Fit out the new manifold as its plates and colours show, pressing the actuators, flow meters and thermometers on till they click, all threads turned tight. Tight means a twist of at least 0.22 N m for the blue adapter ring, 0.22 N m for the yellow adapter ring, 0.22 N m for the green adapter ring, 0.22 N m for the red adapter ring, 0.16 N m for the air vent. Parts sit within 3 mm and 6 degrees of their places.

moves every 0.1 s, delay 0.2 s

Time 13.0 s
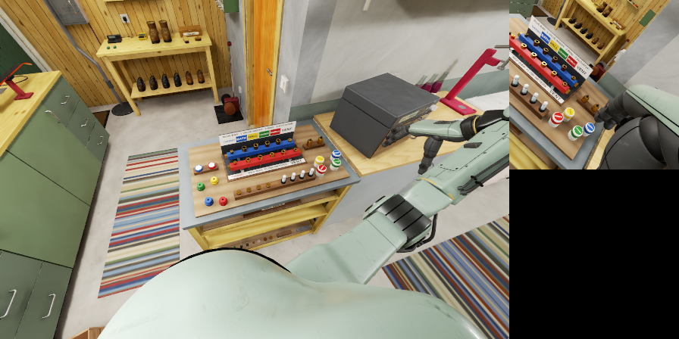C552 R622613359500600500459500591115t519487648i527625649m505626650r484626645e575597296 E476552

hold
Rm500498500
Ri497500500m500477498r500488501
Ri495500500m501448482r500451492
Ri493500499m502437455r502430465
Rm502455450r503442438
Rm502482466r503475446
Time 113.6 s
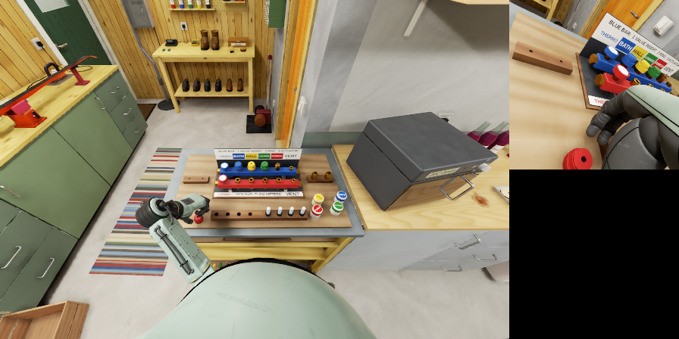C549 R435681350500600500556500583052t519521648i531592650m508592650r487548579e477661268 E507549

hold
R500506500t500502500i500497500m500498500
R500513501t500505500i500494500m500494500
R500517501i500494500
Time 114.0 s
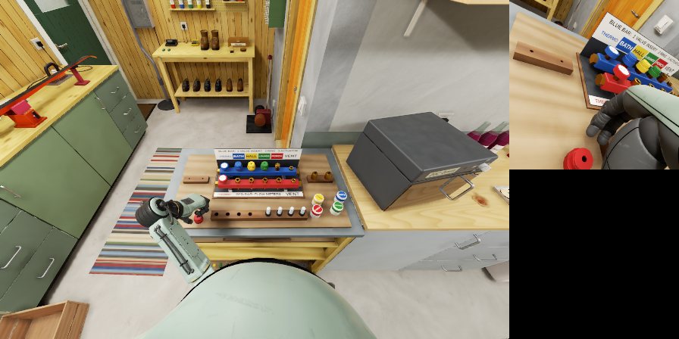C549 R435682350500600500556500583051t519521649i531591650m508592650r487548579e477661268 E507549

R500516500t500504500i500494500m500494500
R500513500t500504500i500494500m500494500
R500509500i500494500m500494500
R500505500t500504500i500494500m500494500
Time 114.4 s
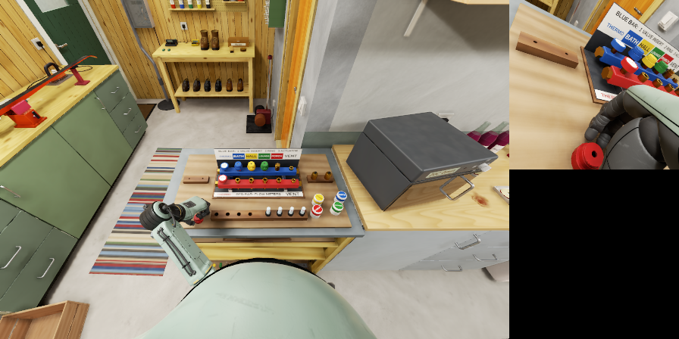C549 R434688350500600500556500583038t519526649i531583650m508584650r487548579e479661267 E507549

Rt500499500i500493500m500498500
Rt500503499i500497499m500499499
R500501499t501509498i499496498m500497498r500501498
R500496499t501515497i499494498m500494498r500500496
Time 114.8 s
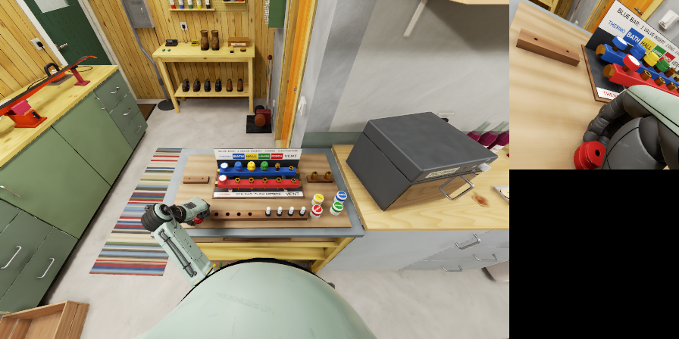C549 R434689350500600500556500583034t519526649i531579651m508580650r487548579e479662266 E507549

R501488500t501514497i499493498m500494498
R507480505m500493498r500500497
R516476511500502500500t501513498i499492498r500500497
R527477518500503500500r500500497
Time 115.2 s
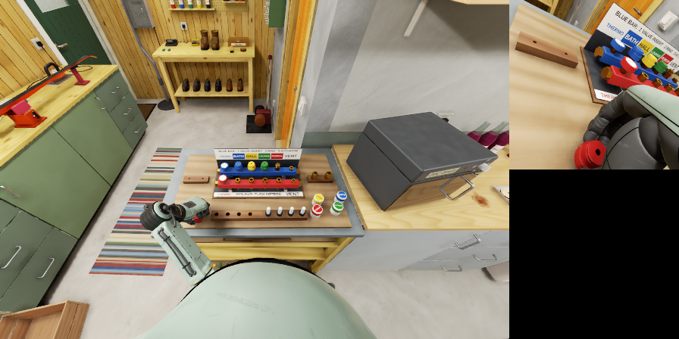C549 R436684351500600500556500583031t519529648i531579650m508580650r487548575e478661268 E507549

R536479525500504500500r500501497
R542482529500505499500t501514497i499493498r500501497
R544484529500506499500
R544486529500506500500r500501497
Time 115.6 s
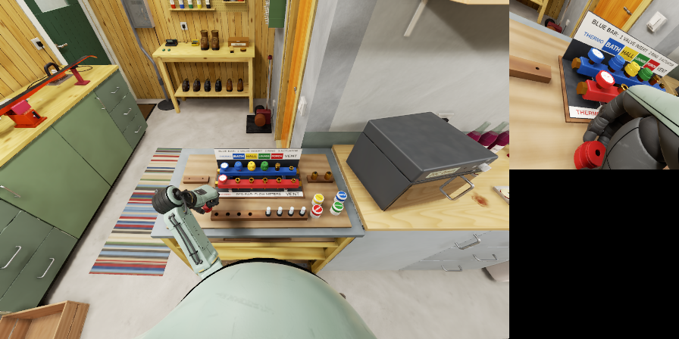C549 R450675361500600500561500580031t519528649i531578650m508579650r487549571e479660274 E507549

R543486530501505500500
R543486530501505499500
R544486529500505499500r499502499
R544487529500505499500
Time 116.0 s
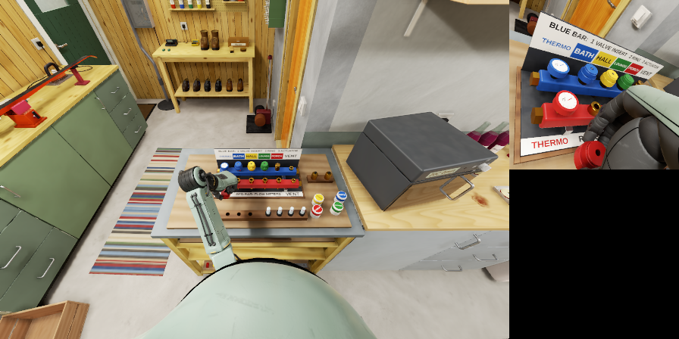C549 R470669374499600500567501574031t519528649i531578650m508579650r487550568e483658283 E507549

R544488530501506499500
R544489530501506499500
R544490530501505499500
R544490530501505500500
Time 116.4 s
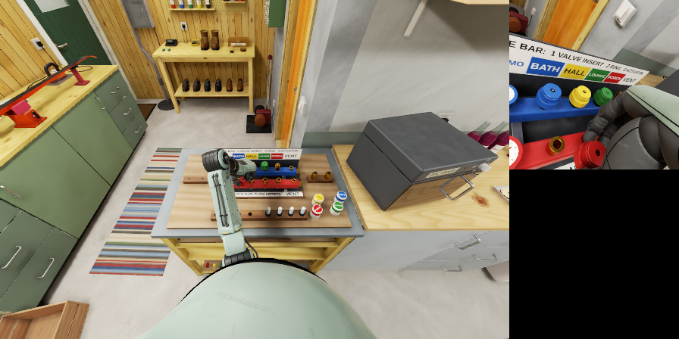C549 R490664387500600499573501568031t519528649i531578650m508579650r486552568e487653294 E507549

R544490530501506500500
R545492530501506499500
R544495530501505499500
R540500528501505500500
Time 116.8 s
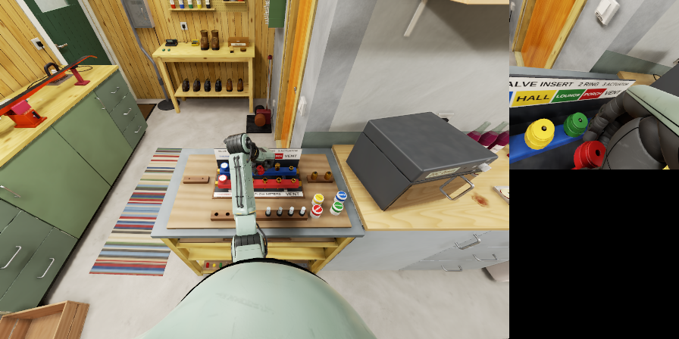C549 R509660400500600499578501562031t519529649i531578650m508579650r486552568e494647305 E507549

R534504524501504500500
R525506518501503499500
R516506512501502499500
R507504505
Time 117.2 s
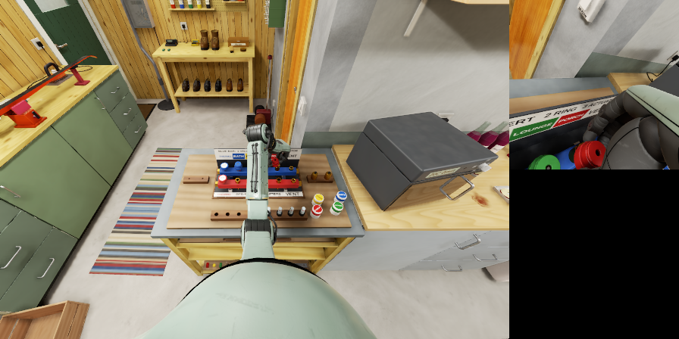C549 R525661410500600499582501557031t519529649i531578650m508579650r486552568e500641313 E507549

hold
R499500500
hold
hold
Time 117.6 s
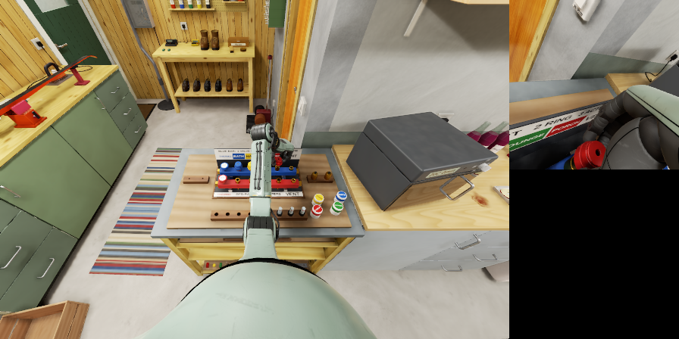C549 R527662412500600500582500557031t519529649i531578650m508579650r486552568e501641313 E507549

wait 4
R500503501
R500507501
R500509500
R499509500
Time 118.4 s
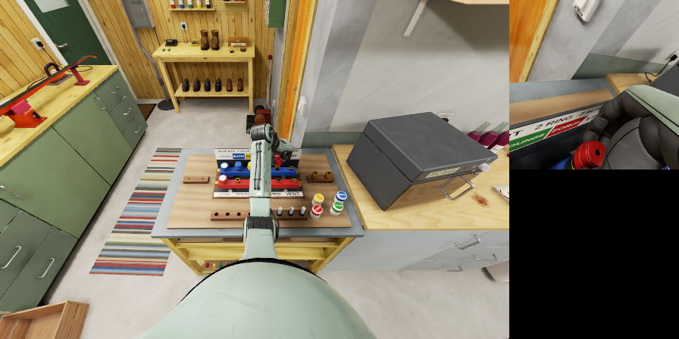C549 R527663412500600500582500557031t519529649i531578650m508579650r486552568e501641313 E507549

R499510500
R500511500t502514497
R500510500
R500507500
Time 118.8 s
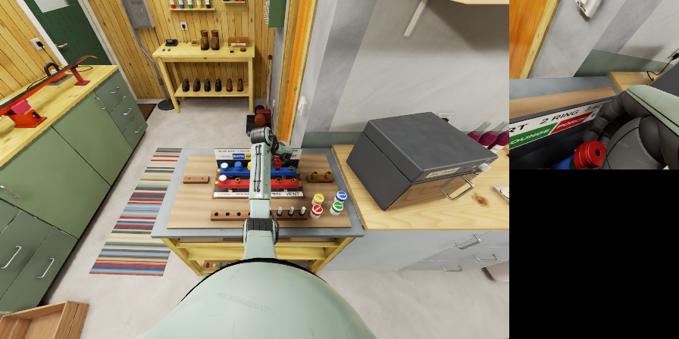C549 R527667412500600500582500557031t519529649i531578650m508579650r486552568e501642312 E507549

R500504500
R500503500
hold
hold
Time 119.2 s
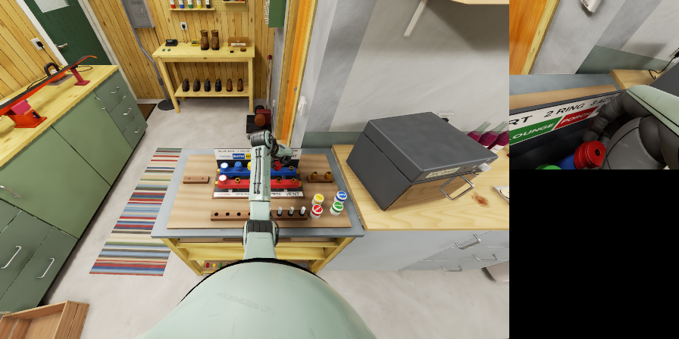C549 R527670412500600500582500557031t520529649i531578650m508579650r486552568e501643311 E507549

R500501500t501511498i499495499m500495499
R499501500t500504500i500498500m500498500
Rt500499500i500501500m500501500
hold
R499500500t500499500
R499497500t500499500i500501500m500501500
R500491500t500497500i500503500m500503500
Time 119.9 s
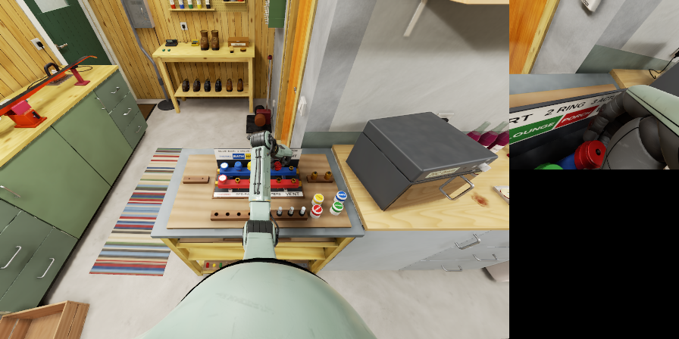C549 R527670412500600500582500557035t520527649i532580650m508581650r486552568e501643311 E507549

R500484501t500496500i500507500m500506500r500498503
R500483500t500498500i499506500r501497507
R502485500t500501500r501497508
R508485499t500501500r500499507
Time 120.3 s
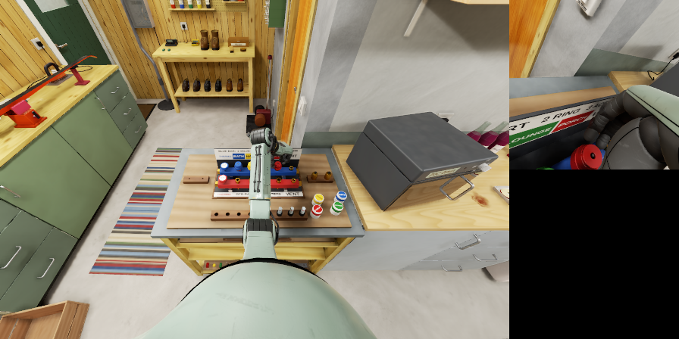C549 R527665412500600500582500557044t519524649i531587650m508587650r486550571e501642313 E507549

R517482499500501500500r500500505
R529485497500502500500r500500503
R539492496500502500500
R545502496500502500500
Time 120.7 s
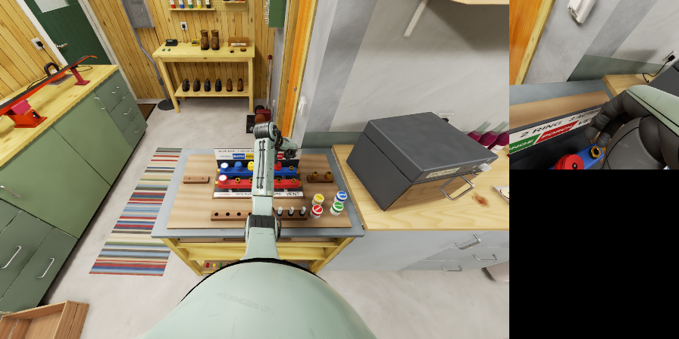C549 R534658412500600500583500555044t519525649i531588650m508588650r486549579e504640315 E507549

R547509496500502500500r500500501
R547512496500502500500
R547512495500502500500
R547513495500503500500
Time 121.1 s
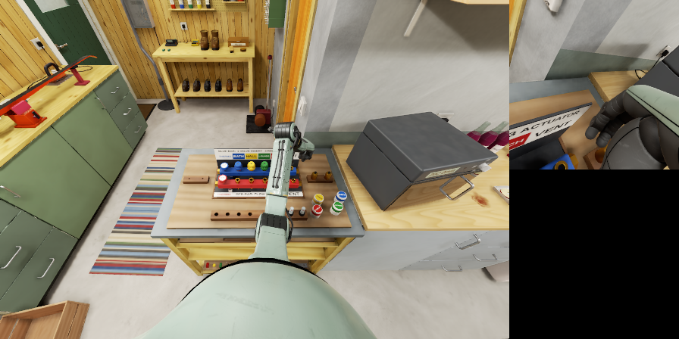C549 R554661410500600500585500553044t519525649i531588650m508588650r487549580e513639314 E507549

R548513496500503499500
R547512496500502499500
R545512496501502499500
R540512496501502499500
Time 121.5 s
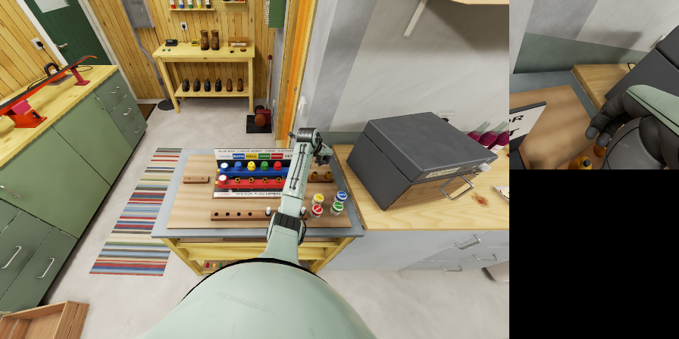C549 R575666408500600499587501550044t519525649i531588650m508588650r487549580e523637313 E507549

R534511496
R525508498500501500500
R517506499
R508503499501501499500
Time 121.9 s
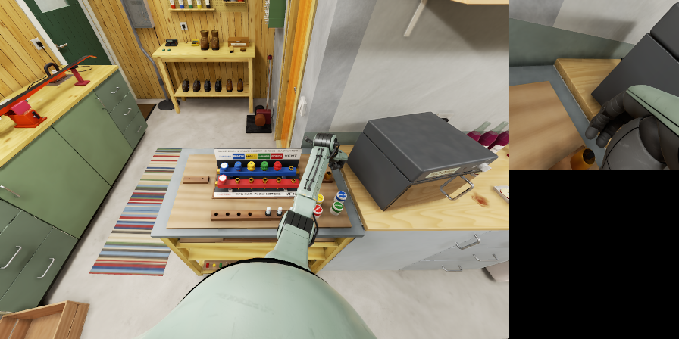C549 R590671406499600499588501548044t519525649i531588650m508588650r487549580e530635313 E507549

hold
hold
hold
R500508500t500502500i500498500m500498500
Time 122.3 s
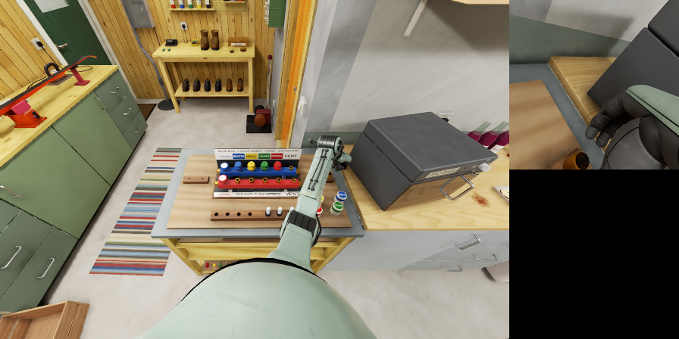C549 R592672406500600500588500547044t519525649i531588650m508588650r487549580e531635313 E507549

R500516501t500505500i500494500m500494500
R500519500t500505500
R500518500t500504500i500494500m500494500
R500515499t500504500i500494500m500494500
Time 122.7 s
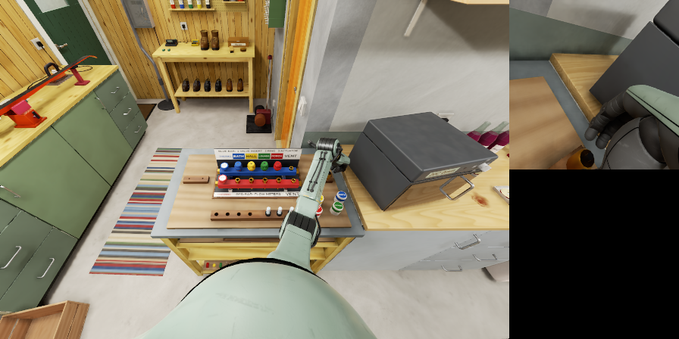C549 R592677406500600500588500547035t520529649i531583650m508583650r487549580e530636312 E507549

R500511500t500504500i500494500m500494500
Rt500504500i500494500m500494500
R500501500t500505500i500494500m500494500
Rt500503499i500498499m500498499
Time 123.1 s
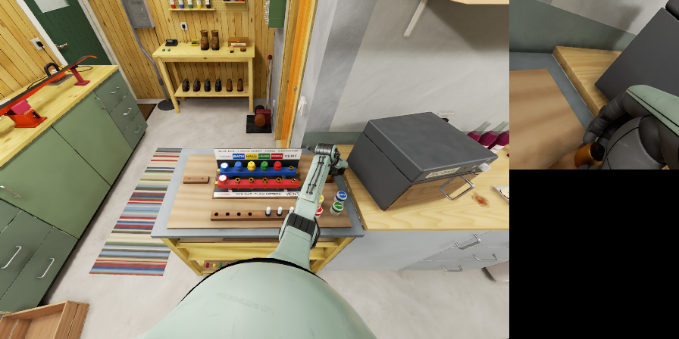C549 R592683406500600500588500547024t520533649i531576650m508576650r487549580e530636311 E507549

Rt501510497i499496498m500496497r500500497
Rt501517495i499494497m499494496r500500496
Rt501518495i499492498m499492497
Ri499491497r500500497
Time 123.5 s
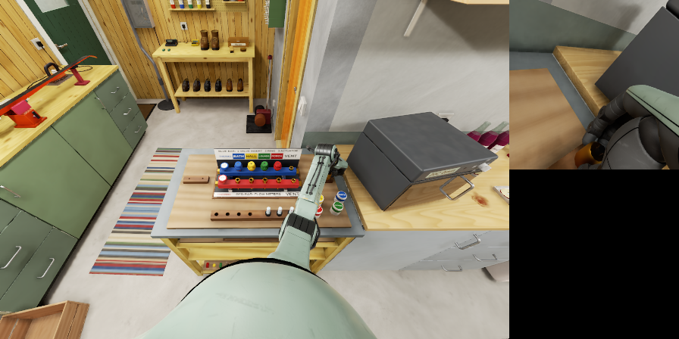C549 R592683406500600500588500547021t520534648i531575650m508575649r487549577e530636311 E507549

Rr500500497
R500495500m500492497r500500497
R500490500i498492498r500501497
R500488500r500501497
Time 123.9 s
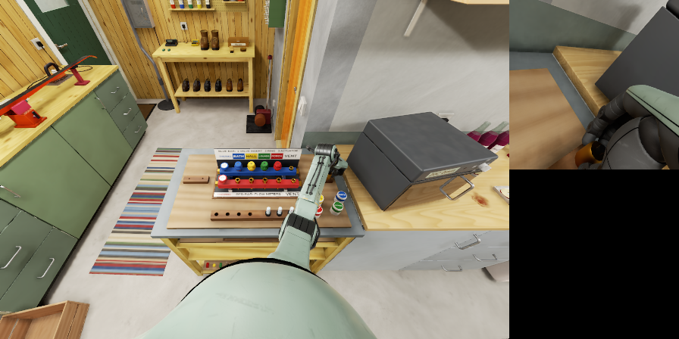C549 R592682406500600500588500547021t520534648i531574649m508574650r487549573e530636311 E507549

R498488500
R492483501r500501497
R485476502
R473472503499499500500
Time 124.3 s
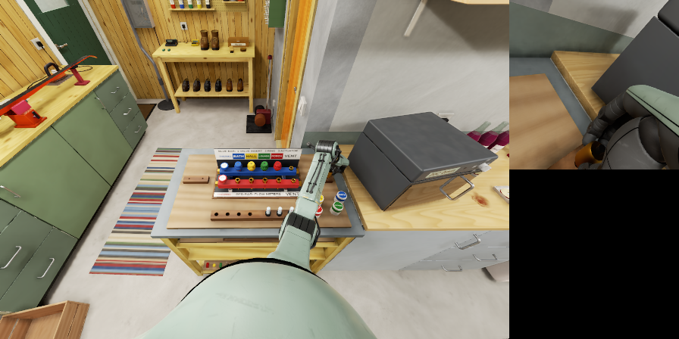C549 R591676406500600500588500547021t520535648i531574650m508574650r487550570e529636312 E507549

R463472505r500501498
R455480506500499500500
R450489506
R448496506499499501500
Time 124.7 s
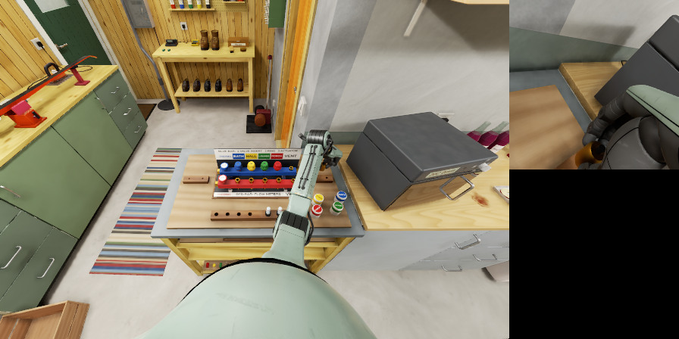C549 R576665408501600500588499548021t520535648i531574650m508574650r486551567e523637314 E507549

R449499506
R454500506499499500500
R460499505500498500500
R470500503
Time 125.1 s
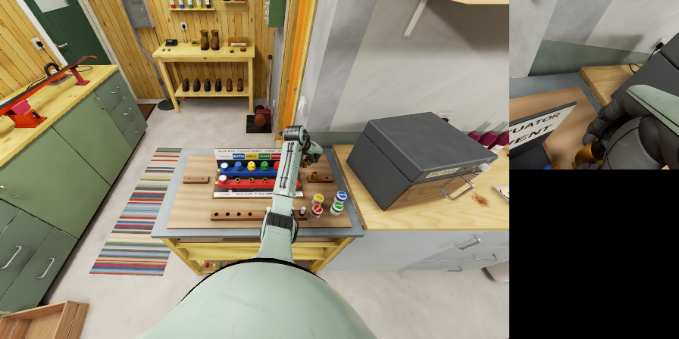C549 R554664411501600500587500549021t520535648i531574650m508574650r486551567e513639314 E507549

R480500502
R490500501
hold
hold
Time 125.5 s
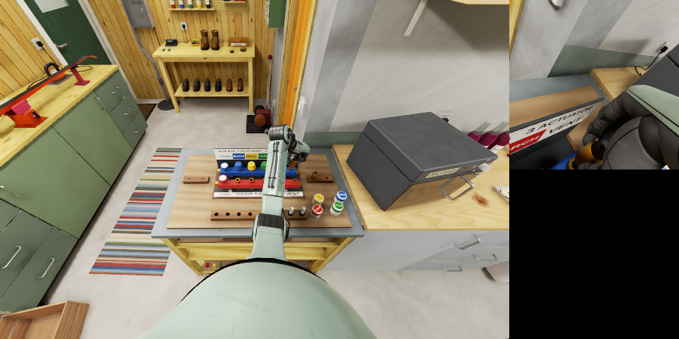C549 R545664412501600500586500551021t520535648i531574650m508574650r486551567e509640314 E507549

hold
hold
hold
R500503500501500500500
R500507499502500499500
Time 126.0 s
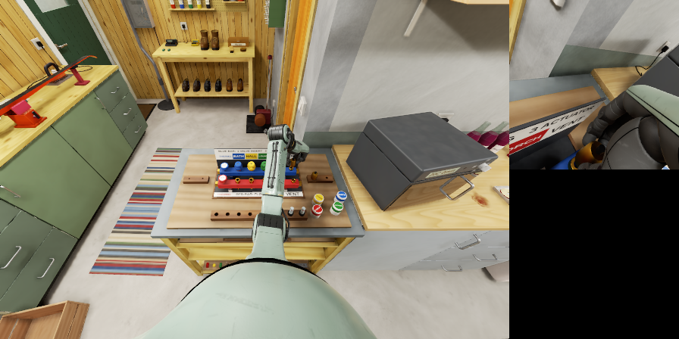C549 R545664412500600500586500551021t520535648i531574650m508574650r486551567e509640314 E507549

R500508499502500499500
R500506500
R500505500
R500504500
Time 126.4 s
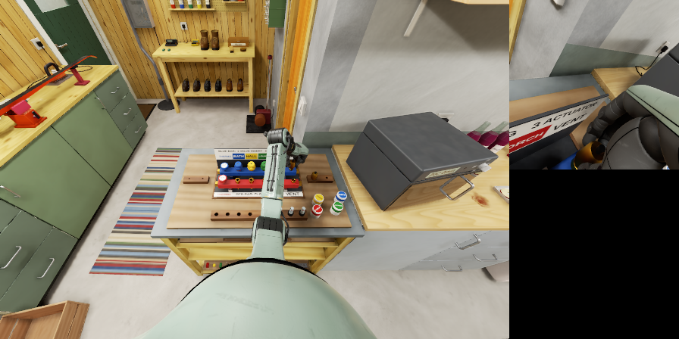C549 R545667412501600502586498551021t520535648i531574650m508574650r486551567e508641312 E507549

hold
hold
R500501500t500509498i499496499m500496499
Rt500499500i500499500m500499500
R500502500i500501500m500501500
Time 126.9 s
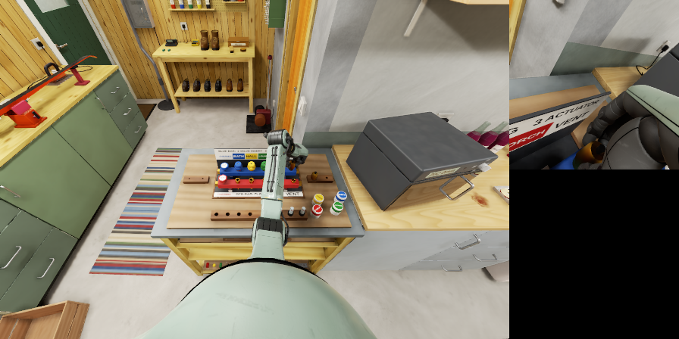C549 R545668412501600502586498550022t520534648i531575650m508575650r486551567e508642312 E507549

hold
R500500500t500499500i500501500m500501500
R500497500i500501500m500501500
R500490500t500495500i500506500m500506500r500500501
R500483500t500493500i500510500m500510500r500498506
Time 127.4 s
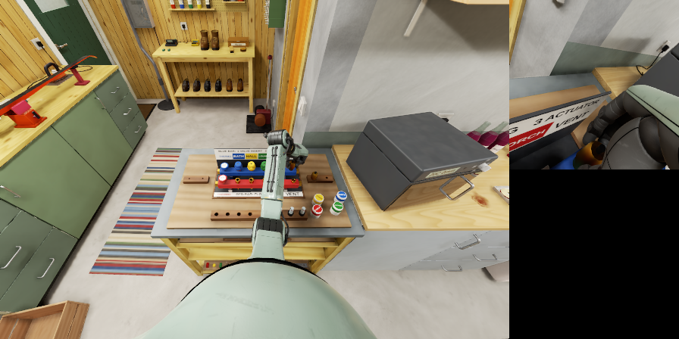C549 R545668412501600502586498551025t520532648i531576650m508576650r486551567e508642312 E507549

R500480500i500508500m500508500r500497508
R501480500t500498500r500497508
R509483499500496500500t500501500r500499506
R519489497499491500500r500500504
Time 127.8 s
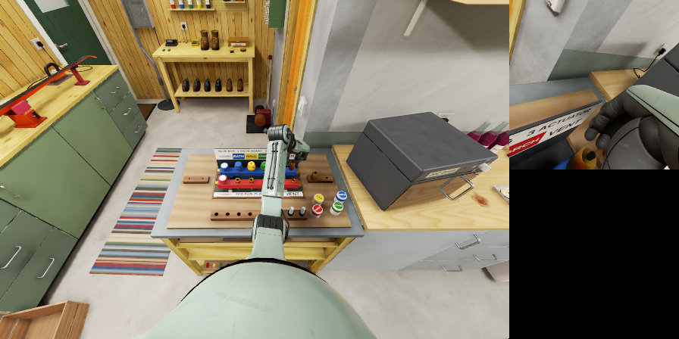C549 R545660412501600502586498551041t519525648i531585650m508586650r487548575e509640314 E507549

R528499494499486500500
R534509493499483500500
R536519492499482501500r500500501
R536524493500482501500
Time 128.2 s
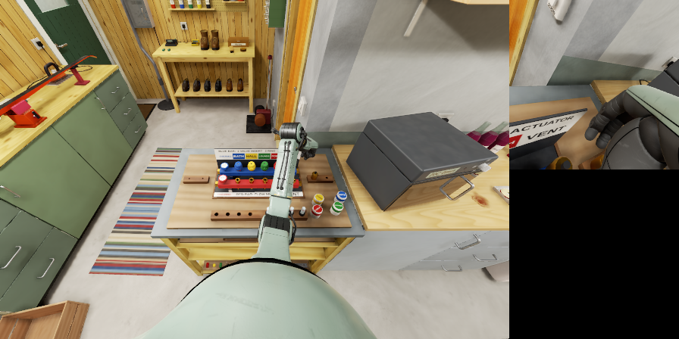C549 R556659410501600501575499566040t520527648i531586650m508586650r487548579e516641312 E507549

R534524494500483500500
R530521494500485500500
R522516496500489500500
R515511497500493500500
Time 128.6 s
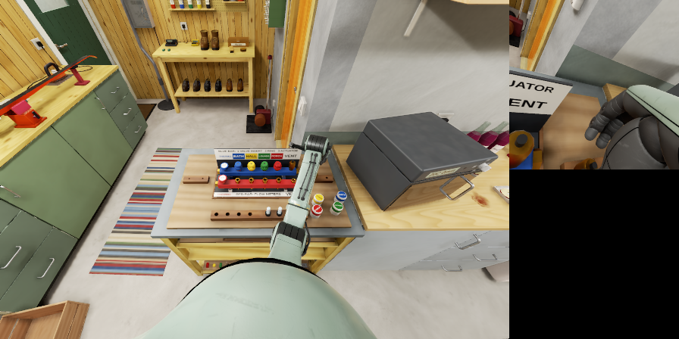C549 R571669407500600500555500583040t520527648i531586650m508586650r487548580e525642306 E507549

R507505498
hold
hold
R500500500
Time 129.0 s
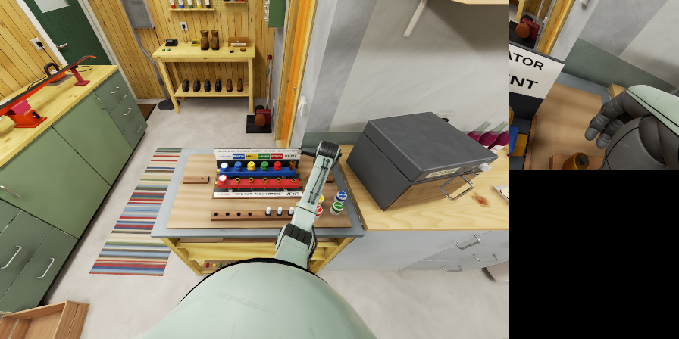C549 R575672406500600500550500587040t520527648i531586650m508586650r487548580e527642305 E507549

hold
hold
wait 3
R501508500t500503500i500496500m500496500
R501515500t500504500i500494500m500495500
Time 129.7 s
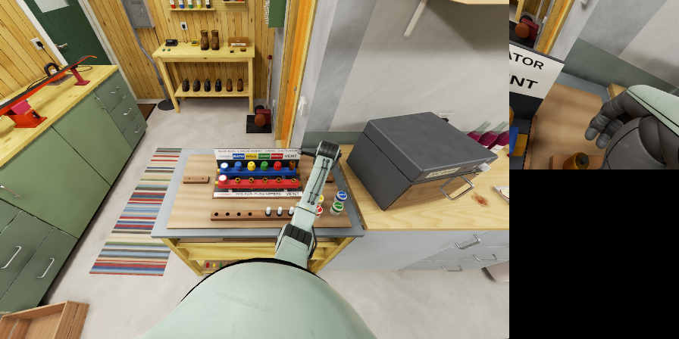C549 R575672406500600500550500587040t520527648i531586650m508586650r487548580e527642305 E507549

R500519500t500504500i500494500m500495500
R499519500t500504500i500494500m500495500
R499516500t500503500i500494500m500495500
R500511500t500498500i500494500m500494500
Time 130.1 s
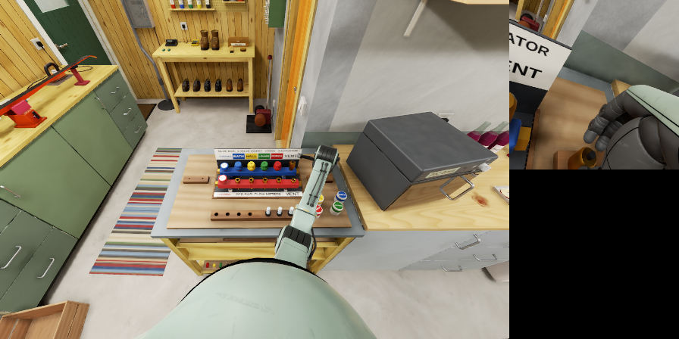C549 R575680406500600500550500587029t520531648i531579650m508580650r487548580e527644303 E507549

Ri500494500m500494500
Ri500499500m500494500
R500501499t500506499i499497499m500499499r500500499
Rt501511498i499495498m500497498r500500497
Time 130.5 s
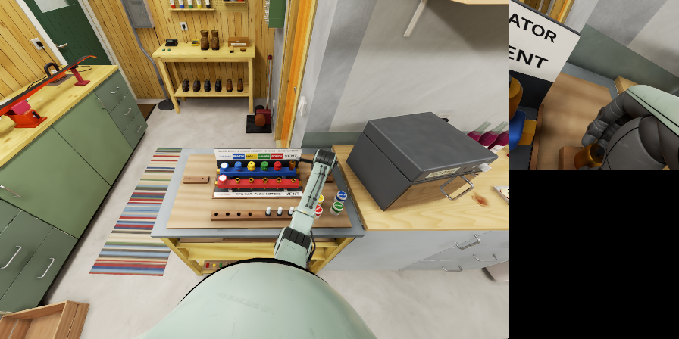C549 R575682406500600500550500587025t520529649i531573651m508573651r487548580e526644303 E507549

Rt501516497i499493498m500495497r500500496
R500499500t501516496i499491497m499493496r500500496
R500495500t500511498i499493498m499495498r500500497
R500491500r500500497
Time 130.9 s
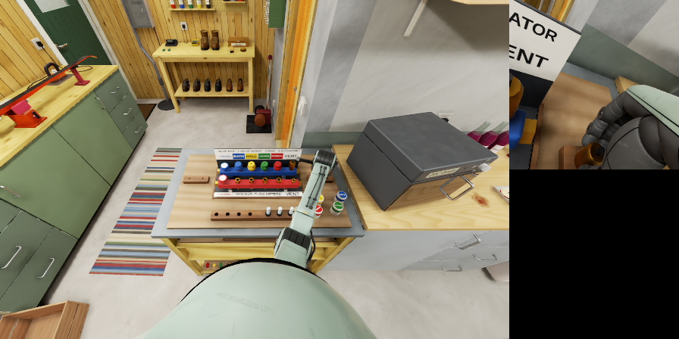C549 R575682406500600500550500587022t520533648i531573650m508574649r487548576e526644303 E507549

R500488500m500495498r500501497
R499488499r500501497
R493485497r500501497
R486480494t501512497r500501497
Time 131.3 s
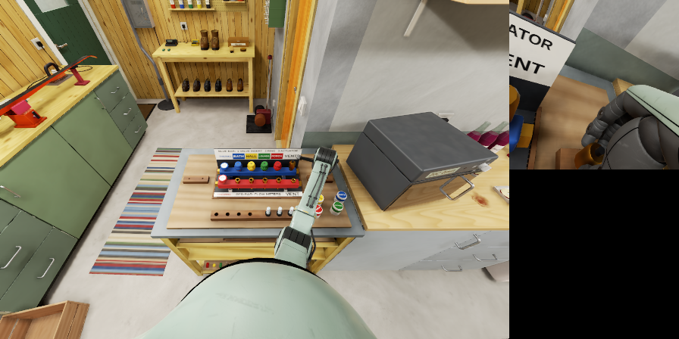C549 R575678406500600500550500587022t519532649i531572650m508574649r486549572e527644303 E507549

R476478489t501514496i498493497m500494497r500501497
R467478485t502516496i498492497m500493497r500501498
R461480482i498491497r500502499
R461483482
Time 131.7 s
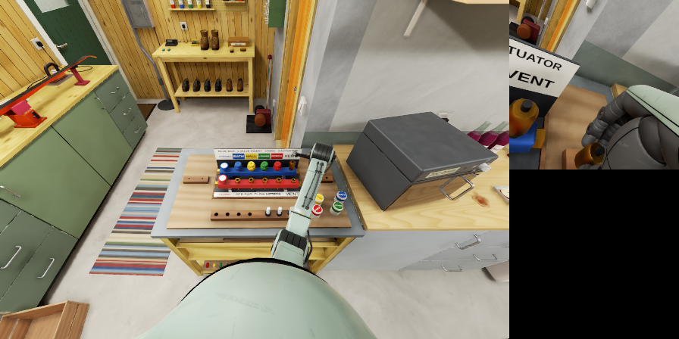C549 R565669401500600500550500587021t520533648i531573650m508573649r486550568e522647301 E507549

R464489483t501516496
R468494486
R476498489
R484500492
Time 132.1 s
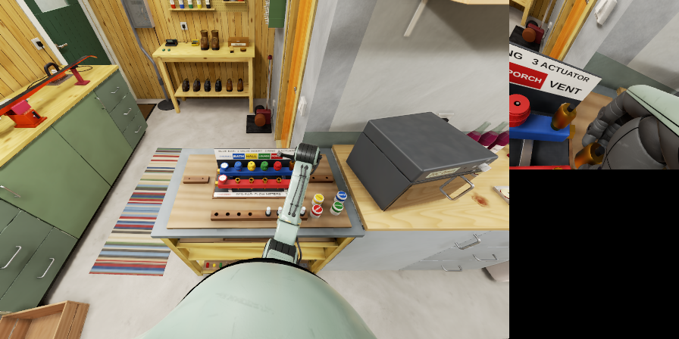C549 R549664394501600501550499587021t520533648i531573650m508573649r486552568e515652296 E507549

R492500497
R498500499
hold
hold
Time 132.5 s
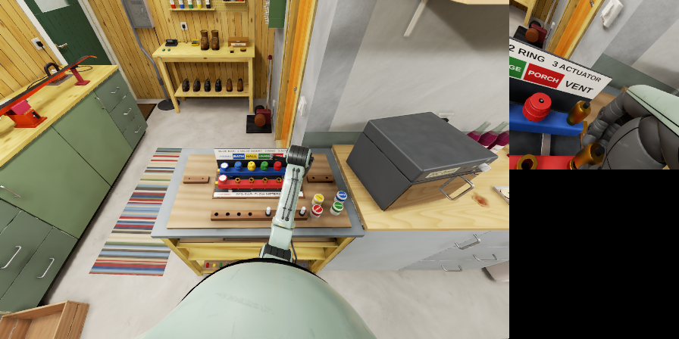C549 R545664392500600500550500587021t520533648i531573650m508573649r486552568e513653294 E507549

R500503500500499501500
R501507501500499502500
R501508500500500502500
R501506500
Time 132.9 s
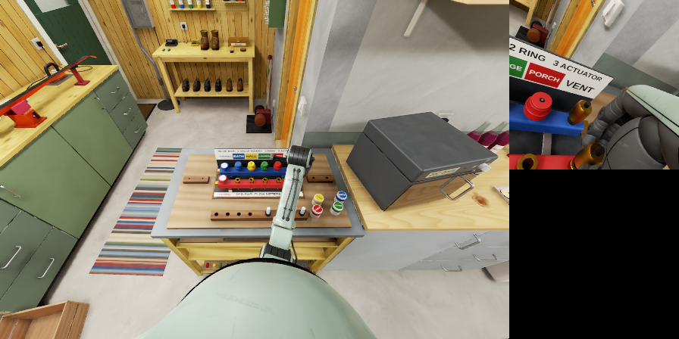C549 R545666392499600500549501587021t520533648i531573650m508573649r486552568e513653294 E507549

R500504500
R499503500
R500502500
hold
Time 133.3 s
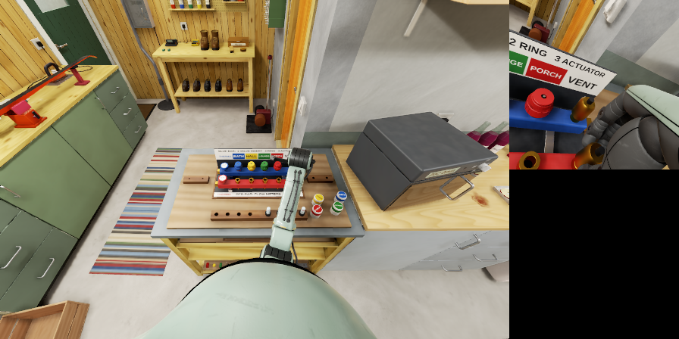C549 R545668392498600500549501587021t520533648i531573650m508573649r486552568e513653293 E507549

hold
R500501500t500508498i499496499m500497499
Rt500501500i500499500m500499500
Rt500499500i500501500m500501500
hold
R500500500t500499500i500501500m500501500
R500497500i500501500m500502500
R500490500t500495500i500506500m500506500r500500501
R500484500t500493500i500512500m500510500r500498505
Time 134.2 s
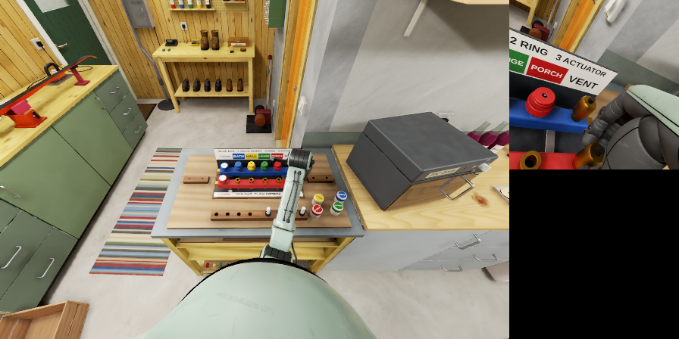C549 R545668392498600500549501587025t520530649i531574650m508575649r486552568e513653293 E507549

R500480500t500495500i500510500r500499506
R500480499t500499500i500505500r500499506
R500481493t500502500r500499506
R499484484r500498505
